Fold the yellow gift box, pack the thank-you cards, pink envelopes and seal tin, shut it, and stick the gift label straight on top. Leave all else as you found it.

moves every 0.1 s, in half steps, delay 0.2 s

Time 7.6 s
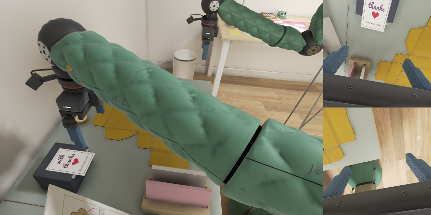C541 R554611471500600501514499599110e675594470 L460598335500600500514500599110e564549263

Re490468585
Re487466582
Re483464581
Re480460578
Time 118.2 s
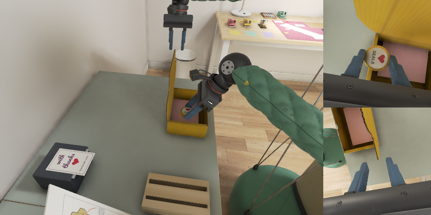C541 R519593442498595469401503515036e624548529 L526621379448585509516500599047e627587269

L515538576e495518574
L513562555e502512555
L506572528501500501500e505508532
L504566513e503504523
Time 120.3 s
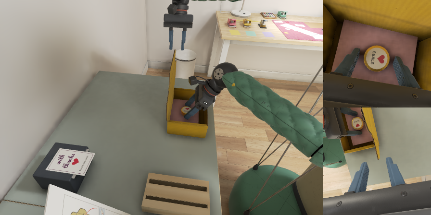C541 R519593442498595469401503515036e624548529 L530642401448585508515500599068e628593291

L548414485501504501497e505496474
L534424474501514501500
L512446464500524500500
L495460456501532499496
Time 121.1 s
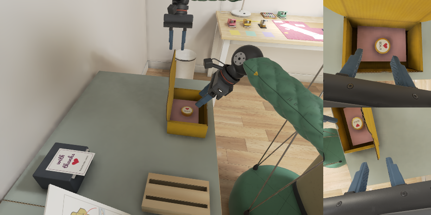C541 R519593442498595469401503515036e624548529 L538619392450584520536499593057e626588271

L485470449503540500497
L485470449501538499500
L484470451503538500496
L485470449503540500500
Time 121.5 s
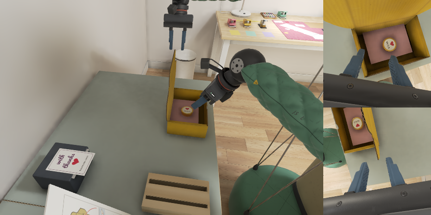C541 R519593442498595469401503515036e624548530 L535614381458584534561498579050e618577252

L488470449503540500496
L487470448503538500500
L488472449503538500496
L487470448500540500500
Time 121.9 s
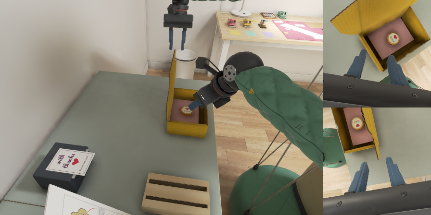C541 R519593442498595469401503515036e624548530 L531608371469584546581497559042e609562235

L485470452500540500500
L477474461503540500500
L469482475503538500500
L453488491501538499500
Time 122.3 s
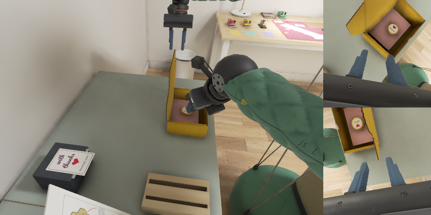C541 R519593442498595469401503515036e624548530 L528602361483583553594497535038e601547223

L443494504501538499497
L435498512503538500497
L435500515501538501497
L444498515501532501500
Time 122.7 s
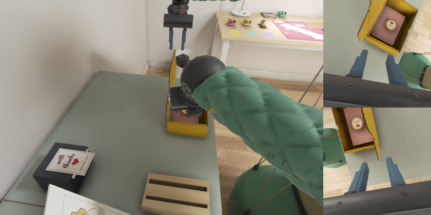C541 R519593441498595469401503515036e624548530 L521600358497582557599496511038e592541224

L459496510500524500500
L479496504500512500500
L496496501
hold
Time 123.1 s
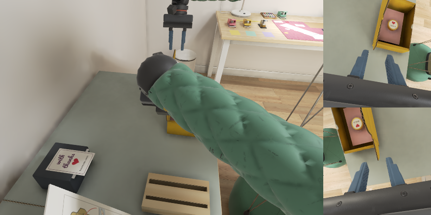C541 R518593441498595469401503515036e625548530 L507601360512581557599496485035e582541232

hold
hold
hold
L500500503
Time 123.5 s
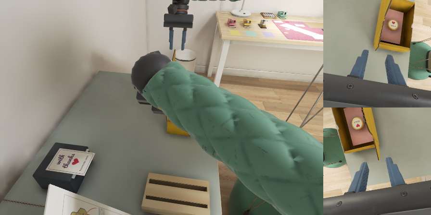C541 R519593442498595469401503515036e625548530 L506600361513581557598496483035e581541233

hold
hold
hold
R503516494 L506512511
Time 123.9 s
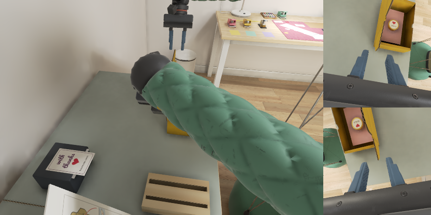C541 R519593442498595469401503515036e625548530 L506601361513581557599496483035e580542234

R500534489 L507528521499500501500
R500550483 L509540531
R497550483 L507540532
R500550483501498499500 L509540531
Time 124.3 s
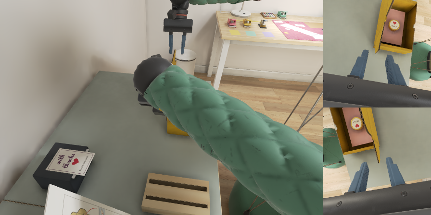C541 R518598440498595469401503515036e625550528 L507605364512582556599497483035e580543236

R500538486 L507530524499498501500
R501520493501500501500 L506516511
L504506504
hold
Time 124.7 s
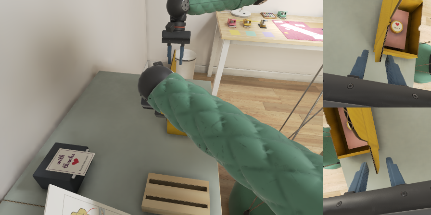C541 R518608437499595469401504514036e624553524 L508613370512582556599497484035e580548241

R501496499500500500464 L503496500500500500465
hold
hold
hold
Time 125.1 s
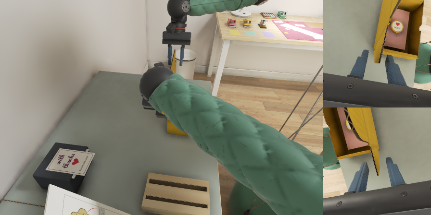C541 R518608437499595469401503515034e624554524 L508613370512582556599497484035e580549241

hold
hold
hold
hold
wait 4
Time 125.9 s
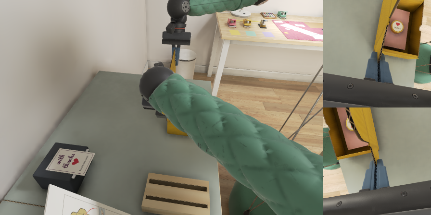C541 R518608437499595469401503515002e624554524 L508613370512582556599497484002e580548241

R503496503 L503496500
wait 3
R506496500500510500500 L506496500501492501500
R508496497500520503500 L508496500501482501500e508502494
R513496496500526503500 L513496498501474501500
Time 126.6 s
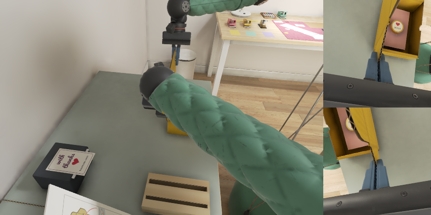C541 R518608437499595469401503515002e624554524 L508613370512582556599497484002e580549241

R511498494500528503500 L516496501501470501500
R511498494499530501500 L516498501501468501500
R511498494499532501500 L514498503503468503500
R511498494500532503500 L514498503503470503500
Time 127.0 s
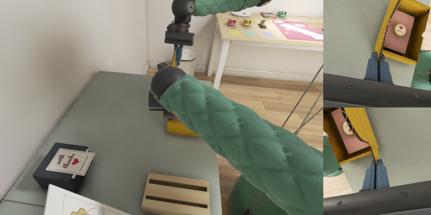C541 R520608436492595471405502531002e628555524 L510613370501582557600498501002e584549238

R511498494500530503500 L514498503501470501500
R511500494499530501500 L513498504501470501500
R513500493499532501500 L513500504501468501500
R510498493499532501500 L511498506501468501500
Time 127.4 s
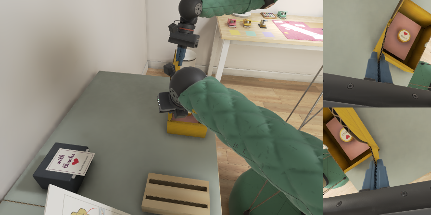C541 R521608436484595474414500551002e633558524 L512613370487582556597500523002e590552236

R508498491499532501500 L513498507501468501500
R508498491499530501500 L510498507501470501500
R510500490499530501500 L513500507501470501500
R510498490499530501500 L513498507503470500500
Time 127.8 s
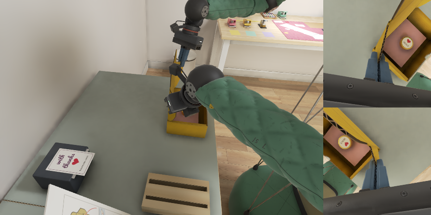C541 R523608434479595477426499567002e637562521 L514613370476582552591501542002e597557237

R510498490499530501500 L513498507503468500500
R508498491497530503500 L511498508503470503500
R508500491499530504500 L511500508503470503500
R507500490499530504500 L510500510503470503500
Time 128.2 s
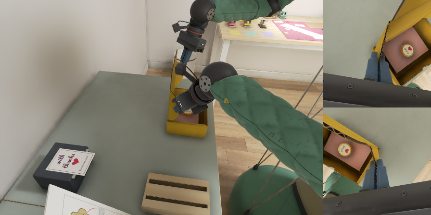C541 R525608433473595483444499583002e641566517 L516613372463581545578501563002e605564240

R508500489497530503500 L510500510503470503500
R508500489497530503500 L510500510503470503500
R508500489499530504500 L510500510503470503500
R507500487499530504500 L511500508503470503500
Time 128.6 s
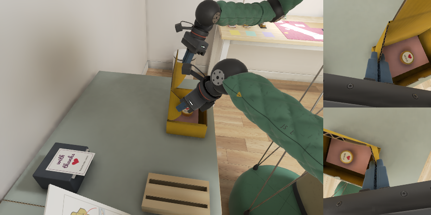C541 R526608431468594489464498593002e644571512 L518613373452580536562502578002e614573247

R508500489497530506500 L511500508504470504500
R508500489497528509500 L513502510504470507500
R508502489497528511500 L511502508504472510500e540532548
R511504489496528513500 L513504510506472511500e543530548
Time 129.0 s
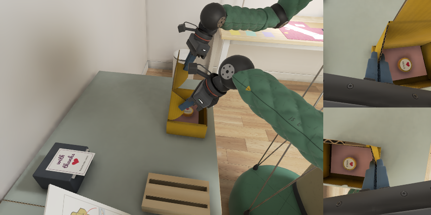C541 R528609429463593497486498599002e648576505 L520614375443578526543502590002e623581257

R513504487497528514500 L511504508507472513500e544530549
R513504487497528514500 L513504510507472513500
R513504487497526514500 L513504507507474513500
R515508490497518520500 L514508505507480518500
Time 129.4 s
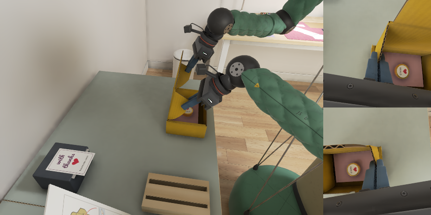C541 R530610427456590504506499600002e654581499 L522615377433572516524501597002e632587266

R520514491500512525500 L517512503507488524500
R524516493502508530500 L520516500506492528500
R524516493503504531500 L518514498507494530500e551504505
R523520494503502531500 L517516497506496531500e547502504
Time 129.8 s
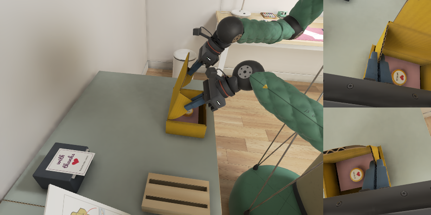C541 R532612425445583510521502598002e663585493 L525617378422563509509498600002e644592274

R521522496503502531500 L516518498505498530500
R520522497503500531500 L514518497505498530500
R518522496505500530500 L514518497505500530500
R518520496505500527500 L511516497505500527500
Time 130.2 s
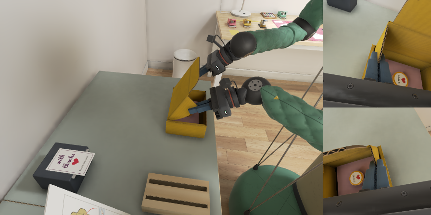C541 R537615424429569514523504597002e676586492 L528620378411544509507496600002e655592274

R516516496503500523500 L510512498504500521500
R510508496 L507506499502500513500
hold
hold
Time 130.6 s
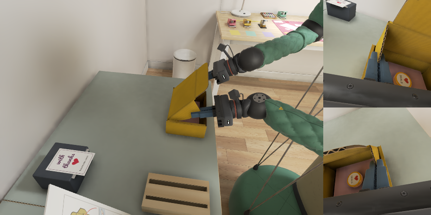C541 R540619424417553516522505597002e687586489 L530624377404526510509494599002e663593276

hold
R501500499499498501513
hold
hold
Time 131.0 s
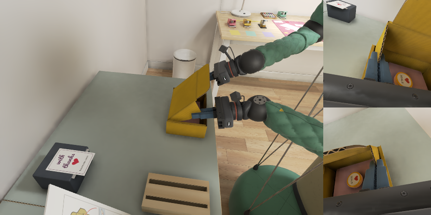C541 R540620424416552516522505597002e688587489 L531625377403524510509494599002e664593277

hold
hold
hold
R513488496
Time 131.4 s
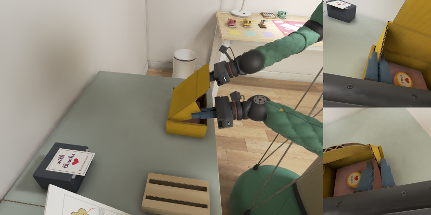C541 R540620424416552515521506598015e688586489 L531624377404524510509494599002e664593277

R535476493e518494507
R549466490503498497500e524490515
R549462490507496496500e516488521
R537462491511490491504
R521466493515482487500
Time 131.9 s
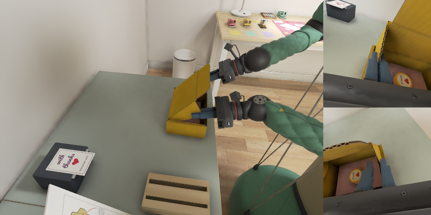C541 R546617423416552514520506598015e692585491 L531624378404525510509494599002e664593276

R510468493520478483506
R508466494524476481500
R508464494522476480500
R510462493522476480500
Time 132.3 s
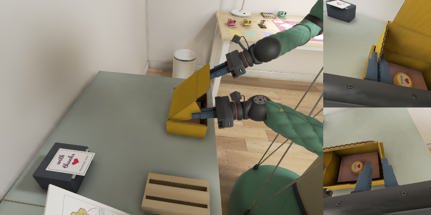C541 R551609421419558511509494599021e689582499 L531624377404525510509494599002e663593276

R513464493522476480505
R511464494524476481500
R511462494524474481500e437480533
R510464496522476480500e435480529
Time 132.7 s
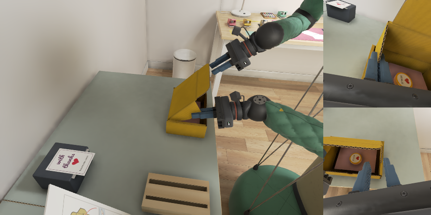C541 R553603420426567508490477597026e678578507 L531624378404524510509494599002e663593276

R508466494522476480505
R504468493522474480500
R496476487520472480500
R479484482518470481500
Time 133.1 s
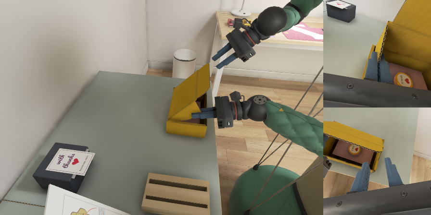C541 R555596419435575508469464588031e666574513 L531624378404524510509494599002e664593277

R469492478515470481504
R463494478514468483500
R466494478513468481500
R466496478514468483500
